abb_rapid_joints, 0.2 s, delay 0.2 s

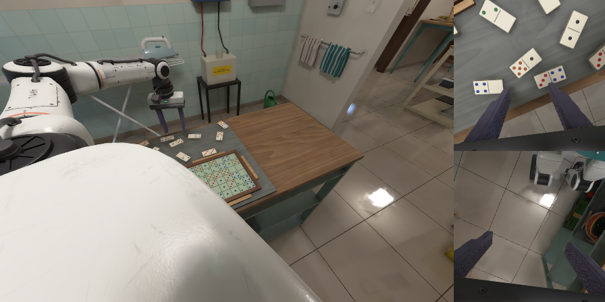R joints 117 52 -90 127 -64 97 -104, 321 -188 271, 0 0 -100, 0 100 0, 128. L joints 87 91 -99 74 93 -77 39, 339 658 65, 0 1 -100, -83 56 0, 68. Torso joints 366. Base. Head 49 46. Camera 123 61 536, 46 52 -72, 75 -66 0
T_ROB_R: MoveAbsJ [117.1,51.9,-90.0,126.7,-63.7,96.8,-103.5], vmax, fine, tool0;
T_ROB_R: g_MoveTo 128.0;
T_ROB_L: MoveAbsJ [86.6,91.1,-99.4,74.5,93.2,-77.4,38.8], vmax, fine, tool0;
T_ROB_L: g_MoveTo 68.0;
Set_torso [366.0];
Set_base [0.0,0.0,0.0];
Set_head [48.7,46.0];

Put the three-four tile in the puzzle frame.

T_ROB_R: MoveAbsJ [117.3,51.8,-89.8,126.6,-63.5,97.0,-103.5], vmax, fine, tool0;
T_ROB_L: MoveAbsJ [86.1,97.2,-100.0,77.2,93.7,-76.7,49.2], vmax, fine, tool0;
Set_torso [364.0];
Set_base [-0.2,0.1,0.0];
Set_head [48.6,46.0];
